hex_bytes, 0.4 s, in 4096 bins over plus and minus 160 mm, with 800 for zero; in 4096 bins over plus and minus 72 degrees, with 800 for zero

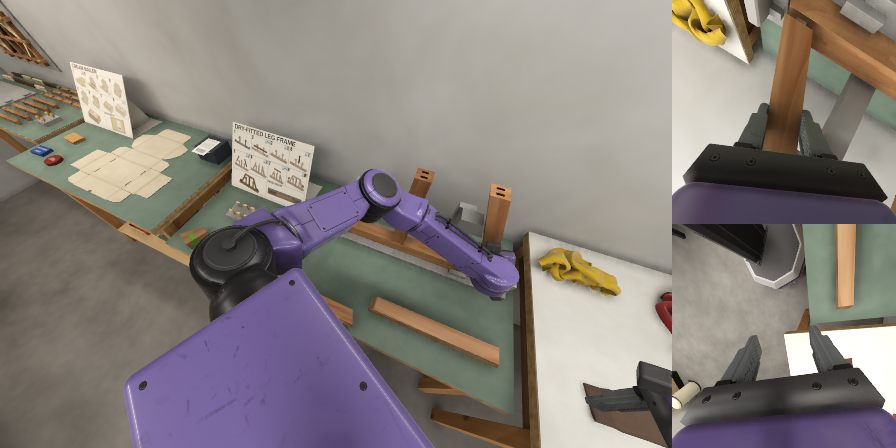R 418 461 -57, -23 97 -12, 38 20 90, 68. L 472 597 342, 54 53 65, -84 37 39, 44. Base. Head 52 54. Camera 808, 0 81 59, 100 0 0

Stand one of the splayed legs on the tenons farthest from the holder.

80080080080080080048186183183B800800800A51800800800800800
